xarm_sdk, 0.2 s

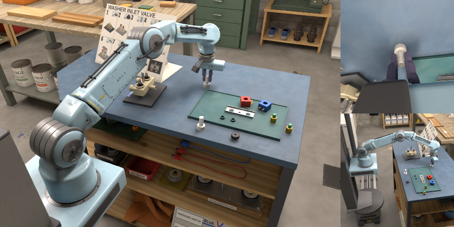R 729 -188 41, -1 -1 -100, 7 -100 1, 14. Base. Camera -338 -541 675, 72 36 -59, 42 -90 -3
arm.set_servo_cartesian([728.6, -187.7, 40.9, 179.7, 0.4, 4.1])
arm.set_gripper_position(168)
base.move(0.0, 0.0, 0.0)

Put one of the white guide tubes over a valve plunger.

arm.set_servo_cartesian([728.6, -187.7, 48.9, 179.7, 0.3, 4.1])
arm.set_gripper_position(6)
